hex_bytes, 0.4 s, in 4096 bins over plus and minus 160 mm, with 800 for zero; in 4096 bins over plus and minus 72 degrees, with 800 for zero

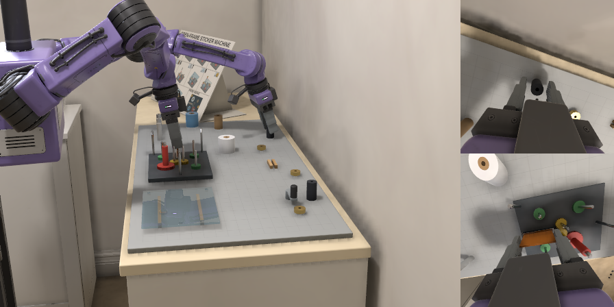R -157 500 1610, 17 99 0, 12 -2 -99, 67. L 113 527 1819, 30 95 8, 27 0 -96, 43. Base. Camera 574, -1 32 95, 100 2 0

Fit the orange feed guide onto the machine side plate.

81A8188298047D67F76268008008008008008008BC800800800
